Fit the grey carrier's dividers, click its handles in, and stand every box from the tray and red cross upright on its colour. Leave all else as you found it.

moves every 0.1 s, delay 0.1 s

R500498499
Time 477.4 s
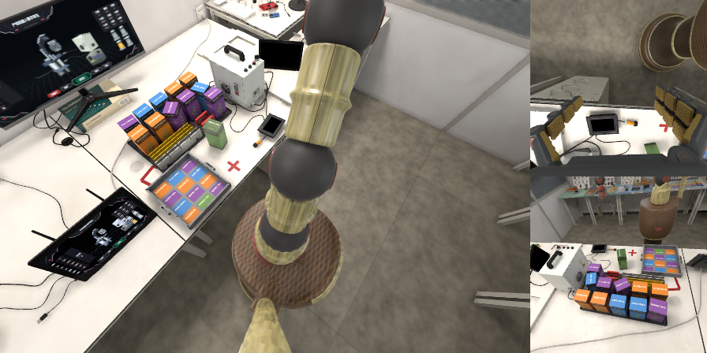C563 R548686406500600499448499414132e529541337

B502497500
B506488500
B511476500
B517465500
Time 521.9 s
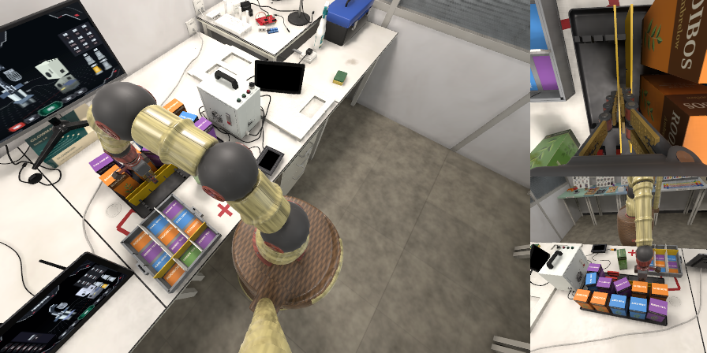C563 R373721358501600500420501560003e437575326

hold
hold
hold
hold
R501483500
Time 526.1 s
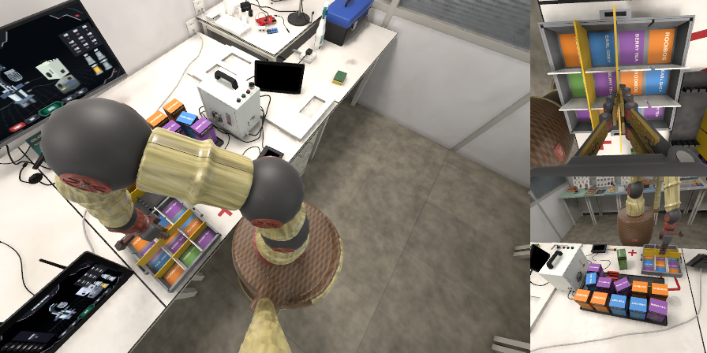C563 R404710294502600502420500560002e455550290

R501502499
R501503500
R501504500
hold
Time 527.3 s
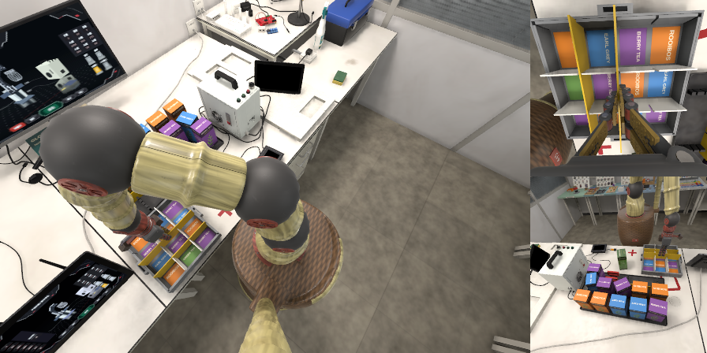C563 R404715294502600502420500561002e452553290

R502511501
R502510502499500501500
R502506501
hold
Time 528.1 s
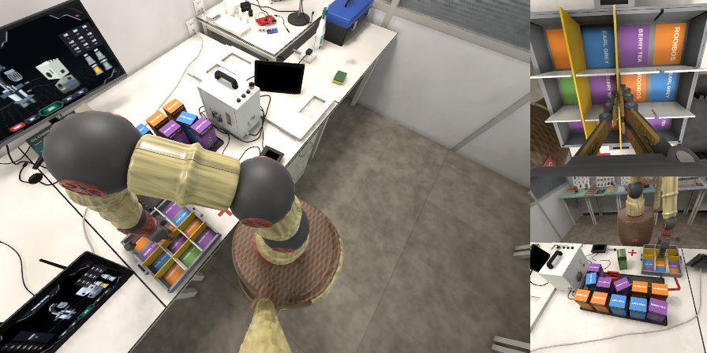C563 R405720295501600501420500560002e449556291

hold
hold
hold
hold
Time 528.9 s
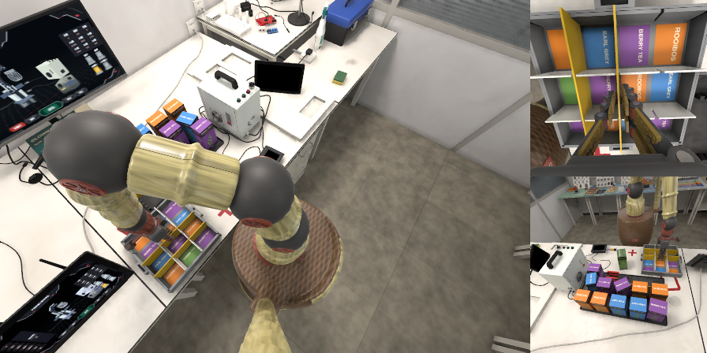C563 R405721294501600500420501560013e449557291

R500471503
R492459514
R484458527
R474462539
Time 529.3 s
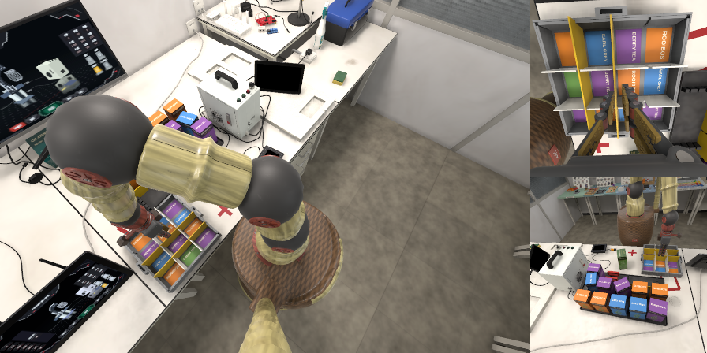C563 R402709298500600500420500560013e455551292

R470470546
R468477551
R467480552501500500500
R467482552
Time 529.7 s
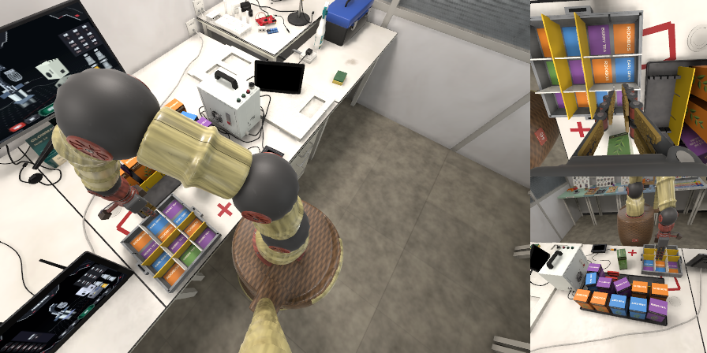C563 R390698316501600499420501561013e456548300

R467483552
R467485552
R467486553501499501500
R467490552
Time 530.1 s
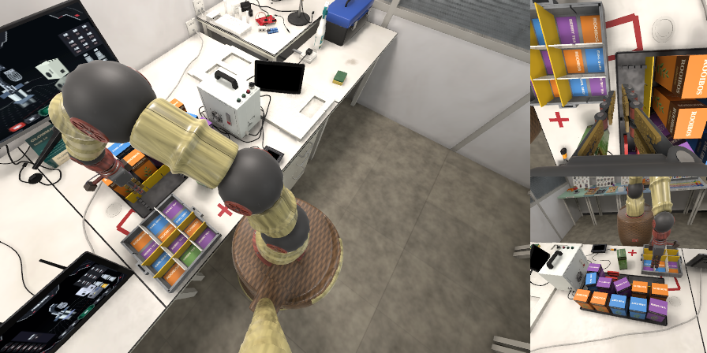C563 R374691340501600499420501560013e449554312

R470495549
R479507534
R490516518
R498514505
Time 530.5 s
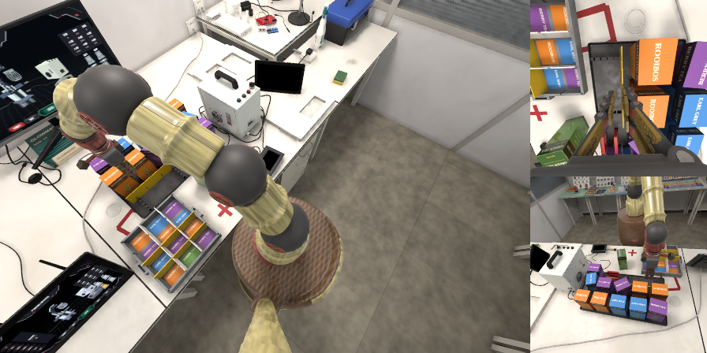C563 R365693353501600499420501560013e444561318

hold
R502499499
hold
hold
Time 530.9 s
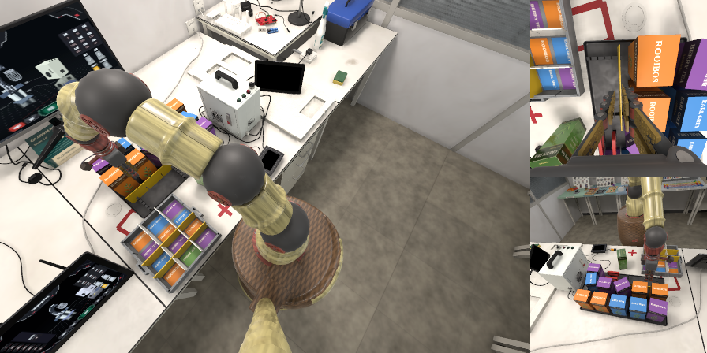C563 R364695354500600500420500560013e442563319

hold
R510504509502500502500
R518510516503500504500
R520517517504501505500
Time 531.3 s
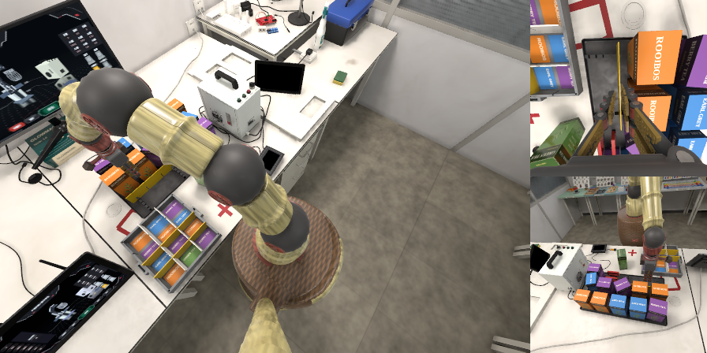C563 R367697356499600502420498560013e443563320

R512521513504501505500
R505527506
R500528503
R499528502
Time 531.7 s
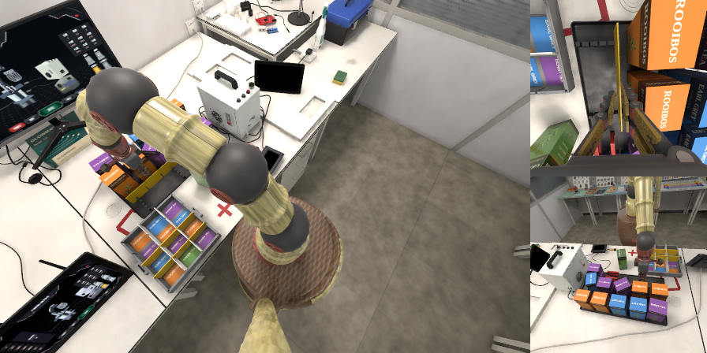C563 R370707361494600505421492560013e443565322

R500526502
R501524502500500501500
R500520502
R500512501
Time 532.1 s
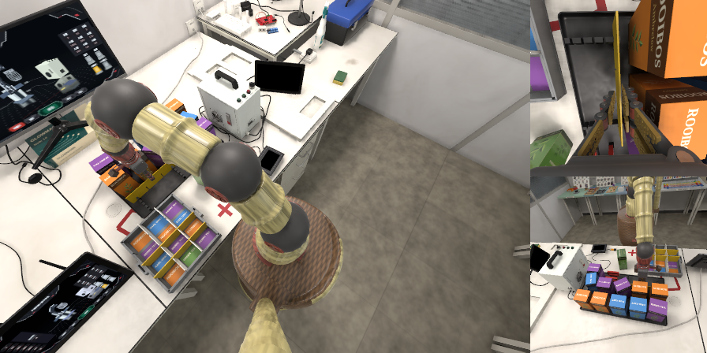C563 R369719361494600505421492560013e439573325

hold
hold
hold
hold
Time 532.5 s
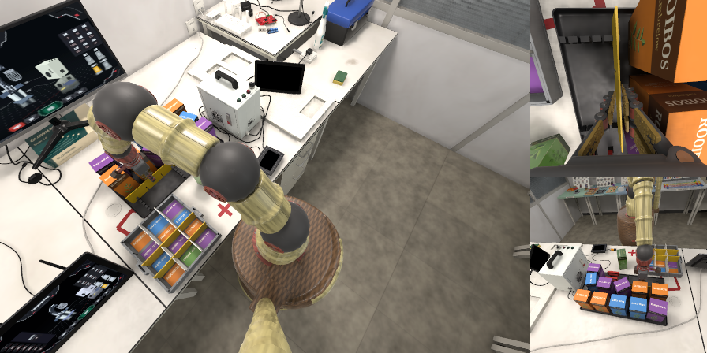C563 R369720361493600505421491560013e438574325

hold
R501499500500500500487
hold
hold
hold
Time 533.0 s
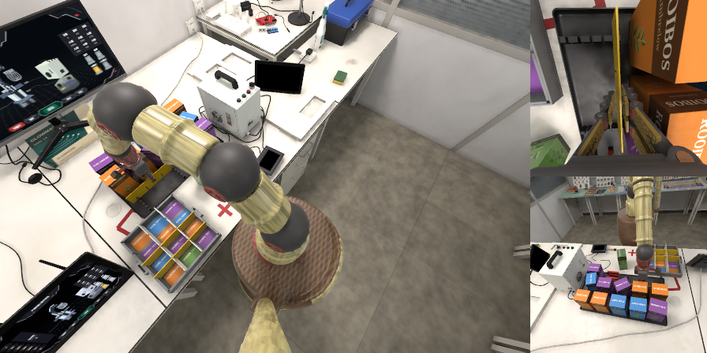C563 R369721361493600505421492560013e438574325

hold
hold
R501498501
hold
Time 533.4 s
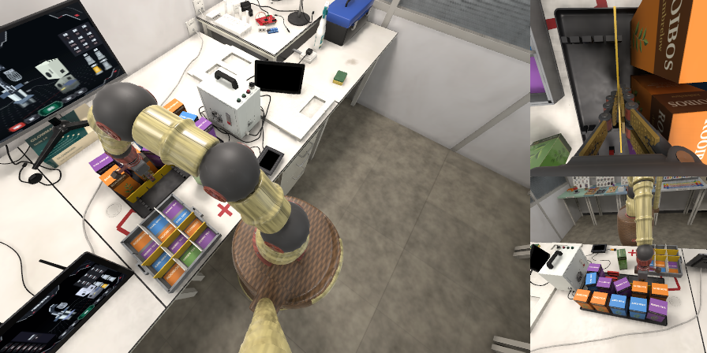C563 R369721361494600505421492560002e438575326

hold
hold
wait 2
R501483500
R503465499
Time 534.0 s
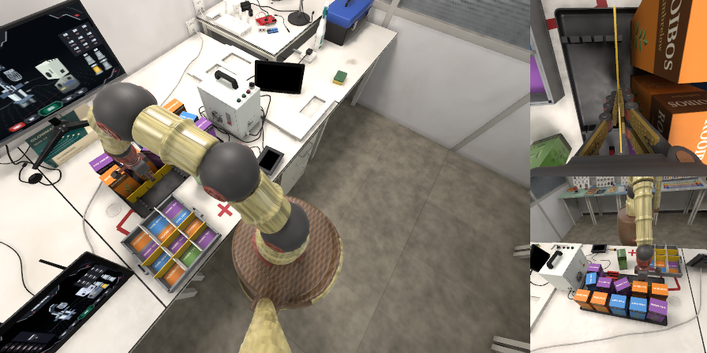C563 R370721361494600505421493560002e439573325

R504444497
R506436493
R512445475499500499500
R518463455499500497500
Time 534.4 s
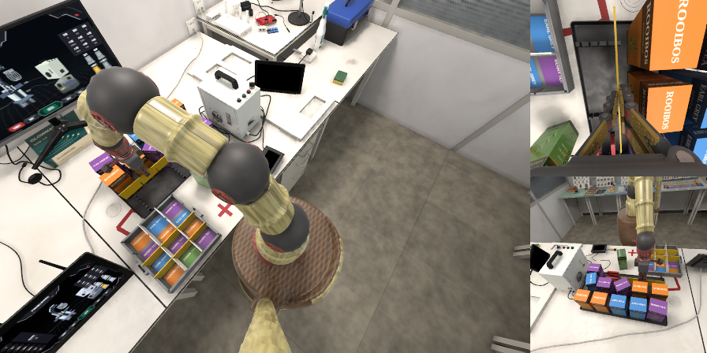C563 R371699359492600506421490560002e448558318

R522482439499500496500
R523492433498500496500
R525499431498500495500
R525502432497500495500
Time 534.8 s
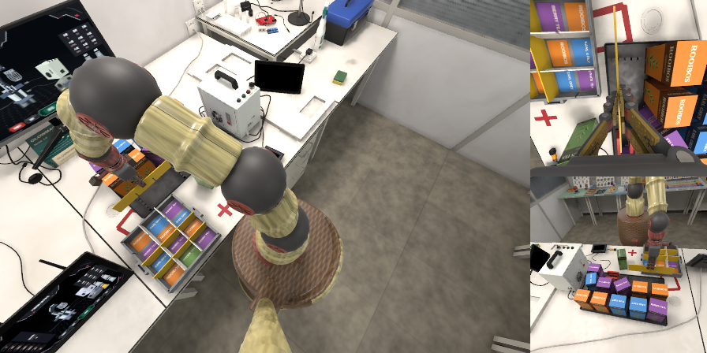C563 R378693338496600505420494560002e453551309

R524505433497500496500
R523510438498500497500
R517516454498500498500
R511519473
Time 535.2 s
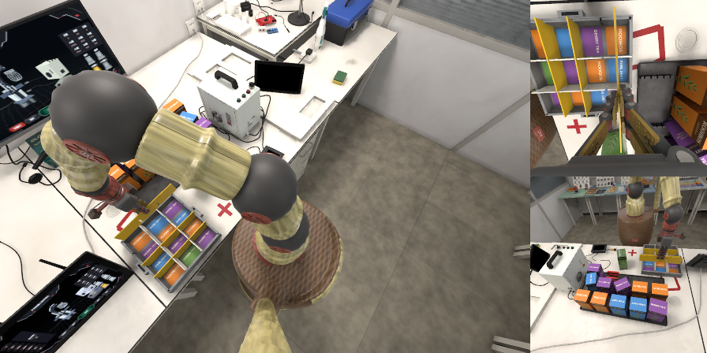C563 R389696310502600504420499560002e455548295

R505514489
hold
hold
hold
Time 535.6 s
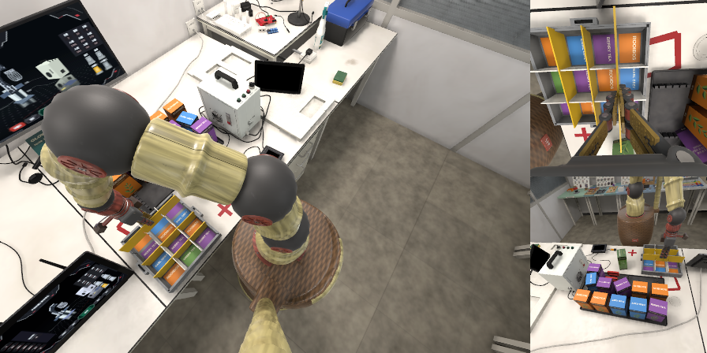C563 R390701305503600502420501560002e454550295

hold
hold
R501502500
R501506500
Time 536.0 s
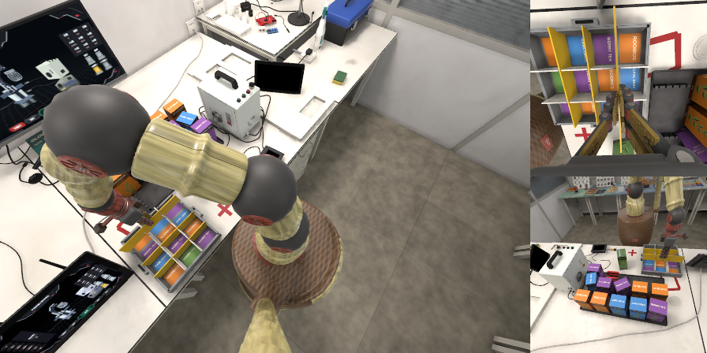C563 R390701305502600502420501560002e454550295

R501508500
R500508501
R501508501
R502508500
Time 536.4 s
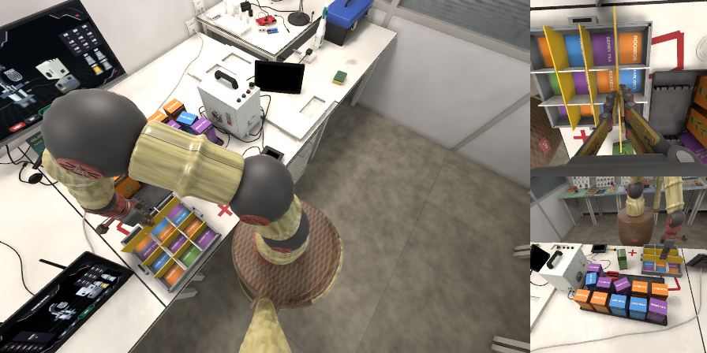C563 R390704305503600502420501560002e452552295

R502507500
R501507500
R501504500
R501502500
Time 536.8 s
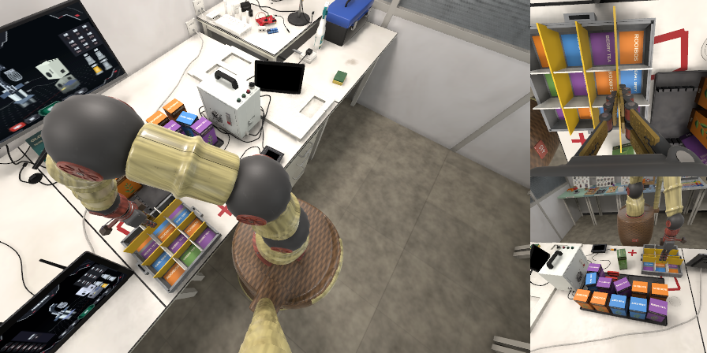C563 R390709305503600502420501560002e449554295

R501501500
R502502500
R501501500
R501500499
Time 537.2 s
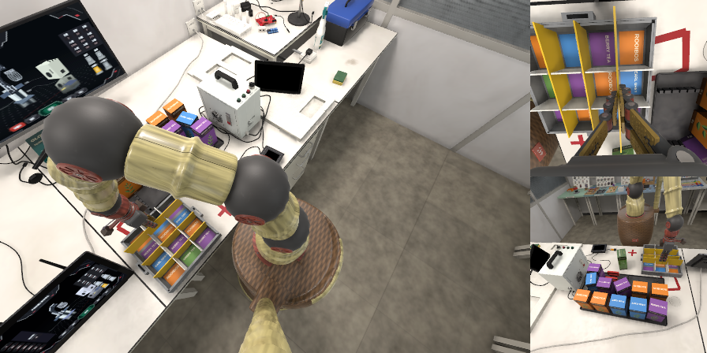C563 R390710305502600502420501560002e448555295

R501500499
R501501500
R501502500
R501503500
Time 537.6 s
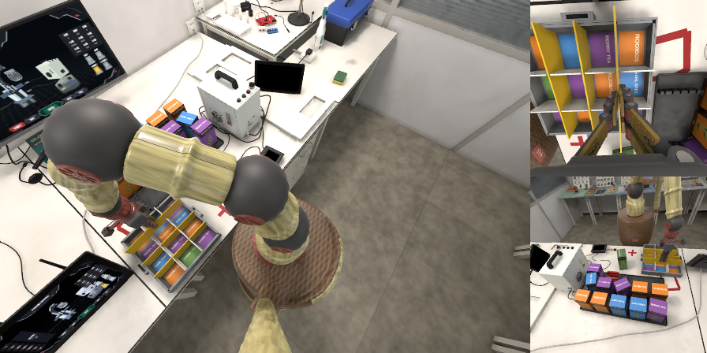C563 R390711305502600502420501560002e448556295

R501502500
hold
hold
R502503501
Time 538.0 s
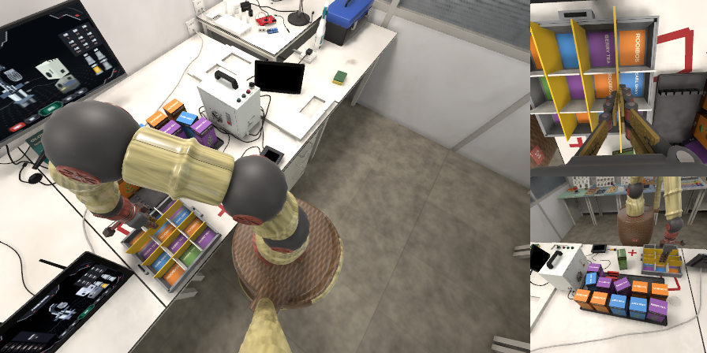C563 R390712304503600502420501560002e447556295

R502509501499500501500
R502513501
R502512501499500501500
R502511501499500501500
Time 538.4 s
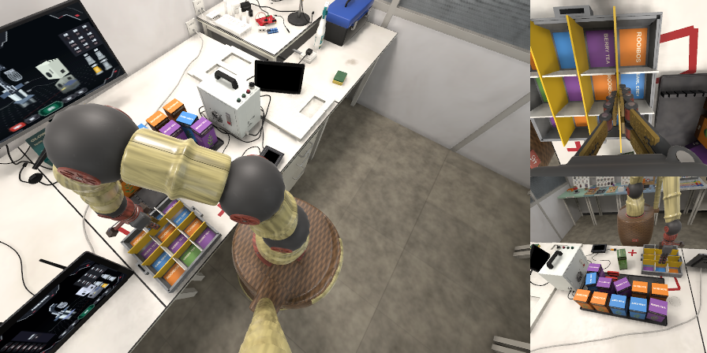C563 R390717305502600501420501560002e446558296

R502509501499500501500
R502505501
hold
hold
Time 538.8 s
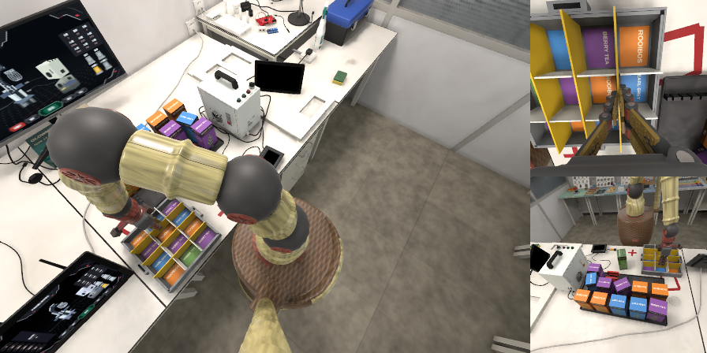C563 R390720305501600500420501560002e444561297

R501500500500500500510
R501499500500500500507
hold
hold
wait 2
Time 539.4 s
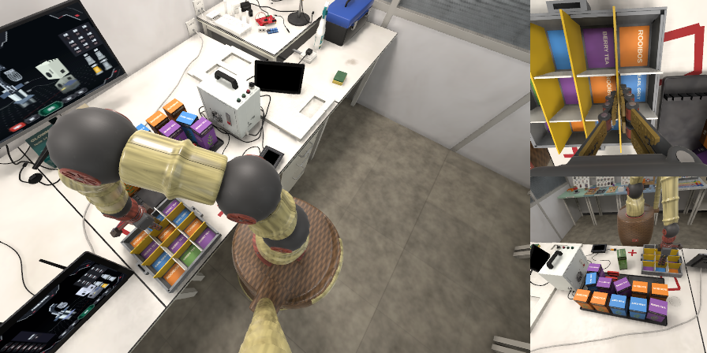C563 R390720305501600500420501560012e443561297

hold
hold
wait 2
R502483501500500500513
R503467505
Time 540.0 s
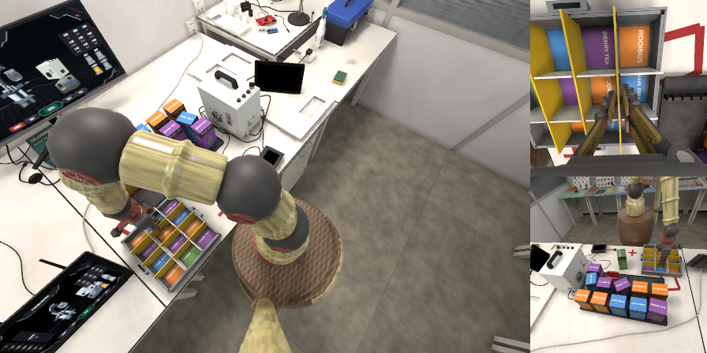C563 R390720305501600500420501560013e444561297

R507456522500500501500
R515458541
R519466557
R521476564
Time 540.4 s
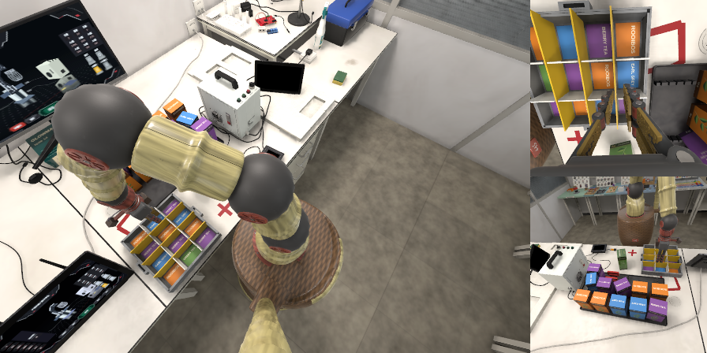C563 R393706313500600500420500560023e453552300

R522483567
R522487568
R523488569
R523488569
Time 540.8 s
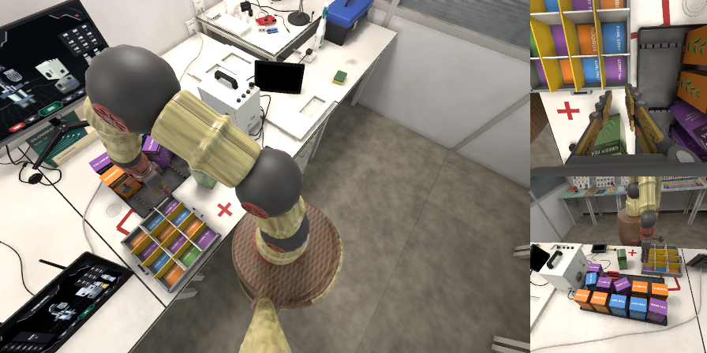C563 R402698342500600499420501561026e463548314

R523488569
R523489568
R524492568502499500500
R523495569
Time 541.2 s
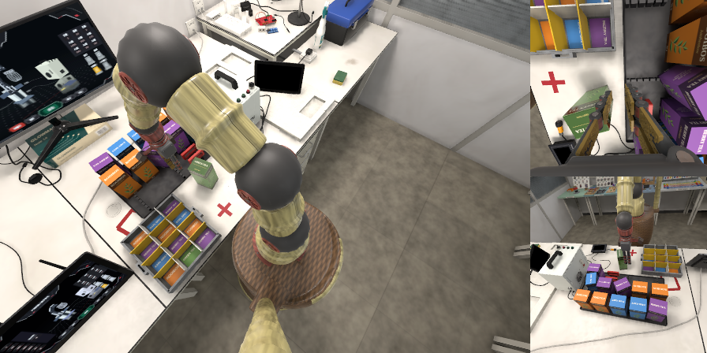C563 R409694366500600499420501561026e466548323

R523506567
R521518560
R514529539
R506532518
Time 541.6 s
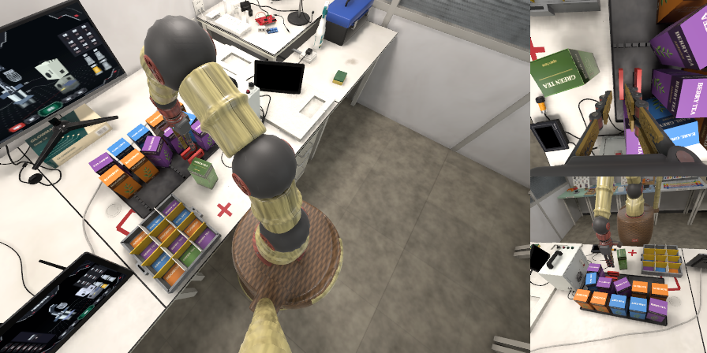C563 R418698395500600499420500560026e468557340

R502522503
R500508499
R500499499501500500500
hold
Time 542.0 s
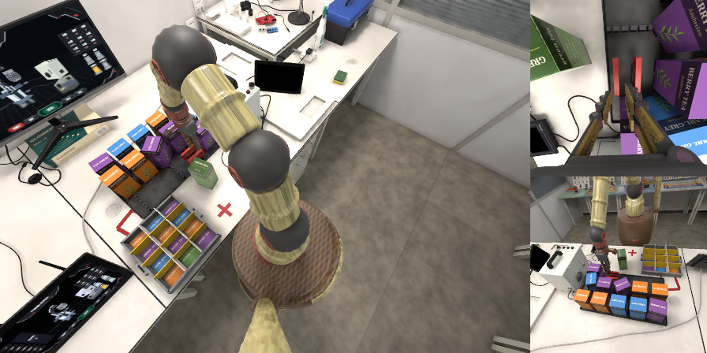C563 R419706397500600500420500560026e467560342

hold
hold
hold
R500498498
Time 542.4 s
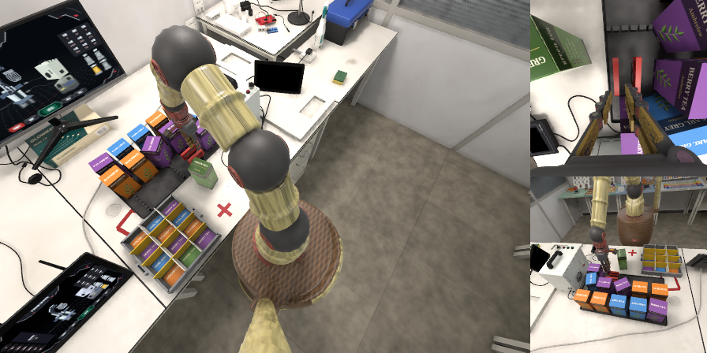C563 R419706397500600500420500560026e467560342

hold
R500498498
hold
hold
hold
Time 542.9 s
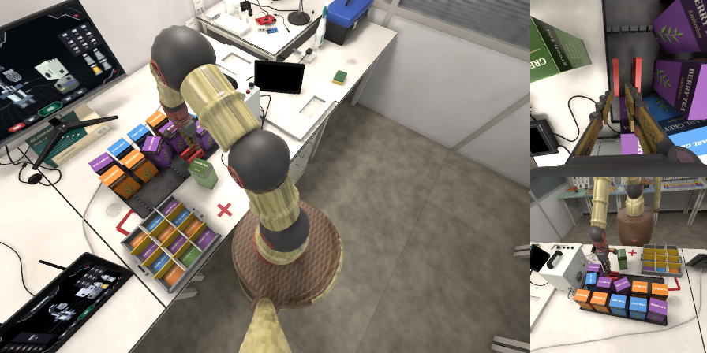C563 R419706397500600500420500560026e466560342

R496509489
R491520481
R492528482
R495525491
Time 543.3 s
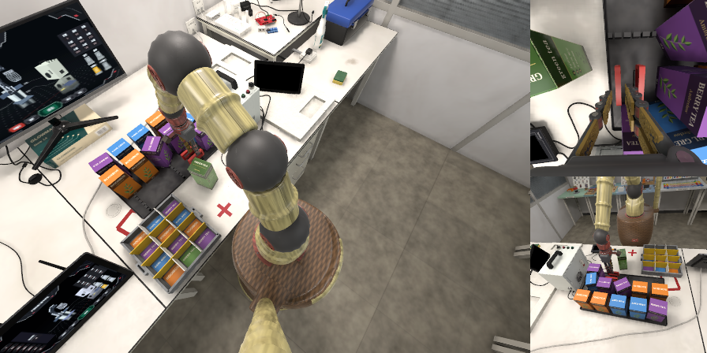C563 R416713392500600500420500560026e463564342

R500516496
hold
hold
hold
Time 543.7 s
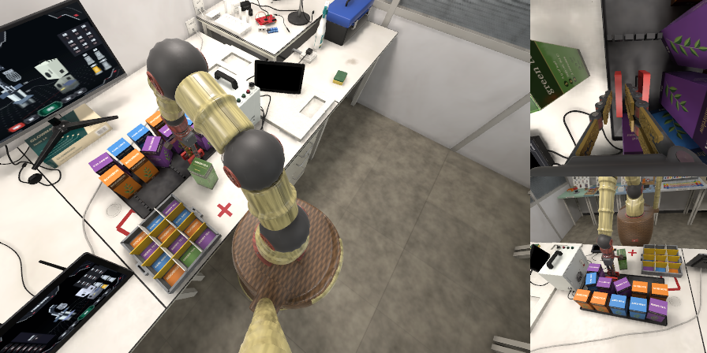C563 R416717391500600500420500560026e462566343

R500499499500501500500
R500499500
R500498500500500500474
hold
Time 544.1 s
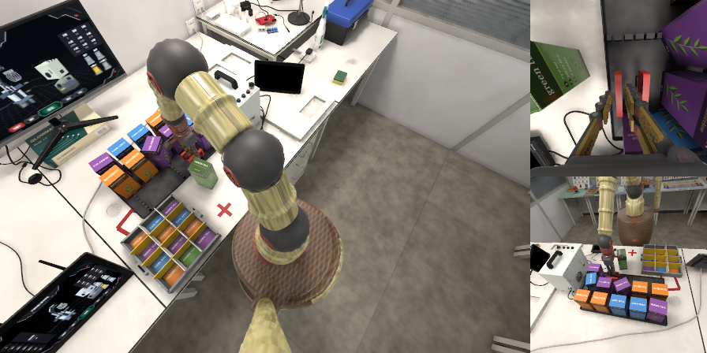C563 R416717391500600500420500560026e462566343

R501498499
hold
hold
hold
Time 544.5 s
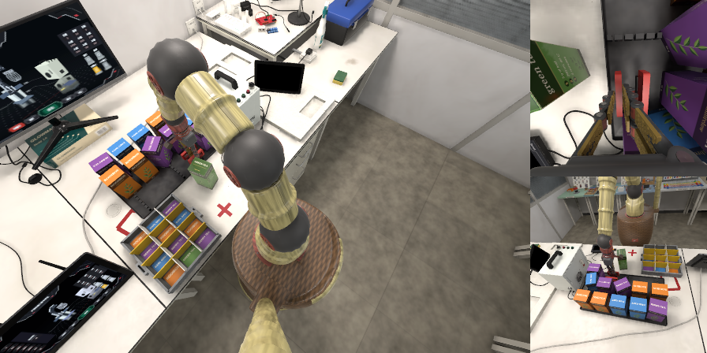C563 R416717391500600500420500560012e461566343

hold
hold
hold
hold
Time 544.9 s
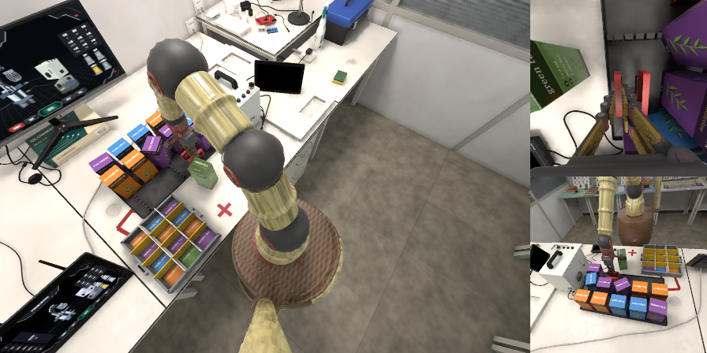C563 R416717391500600500420500560011e461566343

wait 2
R500483499
R499467496
R495453482
R492453465500499500500
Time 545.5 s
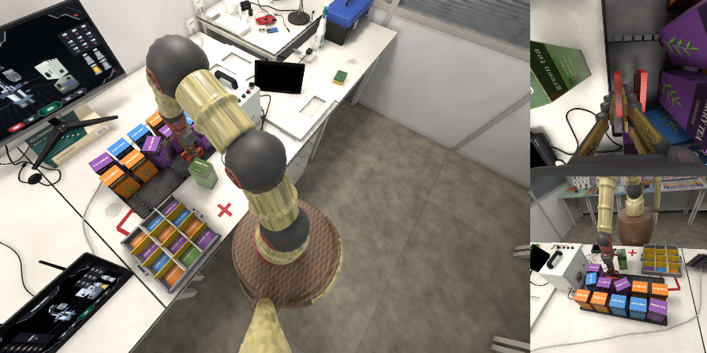C563 R416711391500600500420500560011e464562341

R487462451500495500500
R485476443499488499500
R484489441499476499500
R484495443499466500500
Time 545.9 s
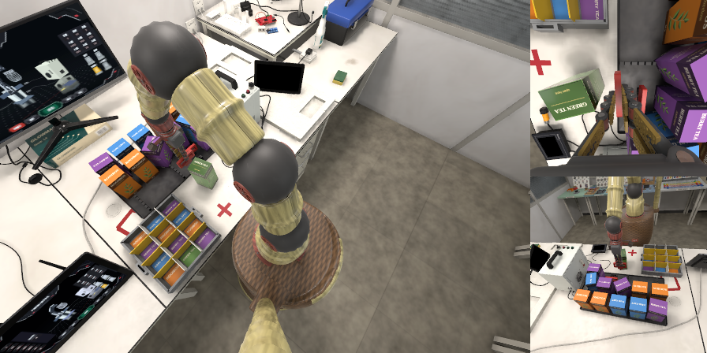C563 R410696371500600501414500551011e466549324

R484498440499466500500
R483499434499471500500
R483499431499475500500
R482499431499475500500
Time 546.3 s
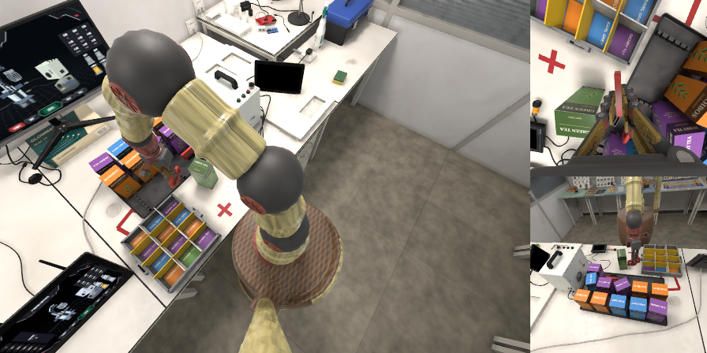C563 R405696349500600501401500513011e464547315

R482499431498475500500
R482500431498476500500
R483500431498476500500
R483500431498475500500
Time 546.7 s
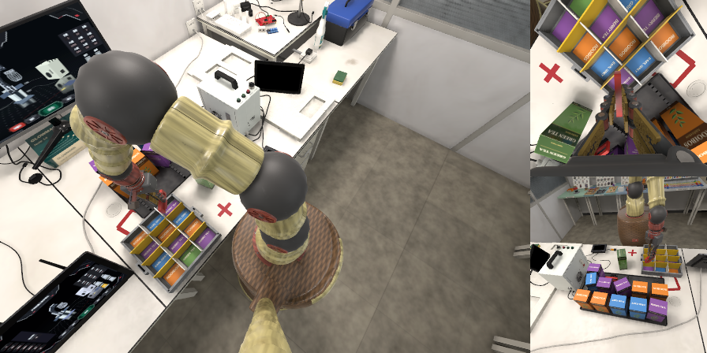C563 R396696319501600501403501475011e460546299

R483499433499473500500
R483500435499470500500
R485500440498466500500
R486501443498465500500
